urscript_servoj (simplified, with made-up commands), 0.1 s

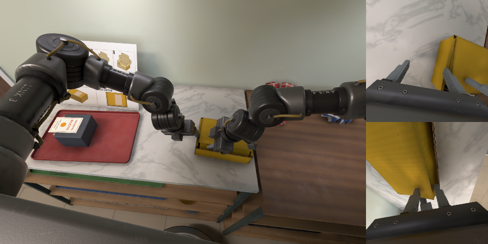R joints 86 18 -110 110 -48 -25 81, 482 -25 91, 24 36 -90, -97 0 -26, 36. L joints 84 20 -113 108 -52 -32 -7, 511 80 66, 36 -22 -91, 0 -97 23, 85. Torso joints 822. Base. Head 11 53. Camera 119 15 670, 59 11 -80, 19 -98 0
right: servoj([1.4938, 0.3159, -1.9236, 1.9237, -0.8374, -0.4304, 1.4107])
right: rq_move(171)
left: servoj([1.4675, 0.3446, -1.9638, 1.8881, -0.9115, -0.5655, -0.1144])
left: rq_move(58)
set_torso([0.822])
set_base([0.000, 0.000, 0.0000])
set_head([0.1897, 0.9233])

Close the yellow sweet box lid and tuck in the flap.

right: servoj([1.4936, 0.2929, -1.8965, 1.7800, -0.8832, -0.1757, 1.4073])
left: servoj([1.4630, 0.3122, -1.9769, 1.8562, -0.9411, -0.5502, -0.1078])
set_torso([0.821])
set_base([0.000, 0.000, -0.0002])
